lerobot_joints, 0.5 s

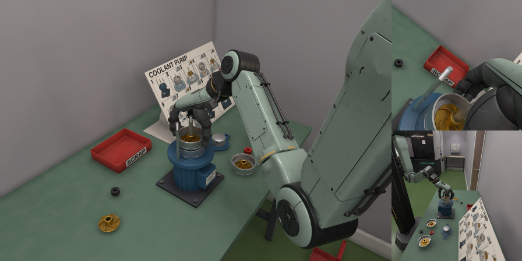R joints 34 3 113 22 -85 -34, 516 -185 188, 0 0 -100, 100 7 0, 77, tips 19 8 149, 31 104 150, 8 104 150, -13 48 74. Torso joints 755. Camera 85 327 678, 51 -63 -58, -77 -63 1
{"j1.pos": 34.0, "j2.pos": 2.6, "j3.pos": 113.1, "j4.pos": 21.7, "j5.pos": -85.4, "j6.pos": -33.8, "grip.pos": 67, "thumb_x.pos": 19.4, "thumb_y.pos": 8.0, "thumb_z.pos": 148.7, "index_x.pos": 30.9, "index_y.pos": 103.9, "index_z.pos": 150.0, "middle_x.pos": 8.1, "middle_y.pos": 104.1, "middle_z.pos": 149.5, "ring_x.pos": -13.3, "ring_y.pos": 48.3, "ring_z.pos": 74.4, "t1.pos": 754.9}

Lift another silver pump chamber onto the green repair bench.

{"j1.pos": 34.1, "j2.pos": 5.8, "j3.pos": 119.3, "j4.pos": 21.7, "j5.pos": -94.2, "j6.pos": -30.3, "grip.pos": 54, "thumb_x.pos": 21.4, "thumb_y.pos": 35.2, "thumb_z.pos": 146.6, "index_x.pos": 29.7, "index_y.pos": 88.4, "index_z.pos": 149.7, "middle_x.pos": 8.1, "middle_y.pos": 90.4, "middle_z.pos": 147.4, "ring_x.pos": -13.3, "ring_y.pos": 50.1, "ring_z.pos": 68.5, "t1.pos": 755.2}
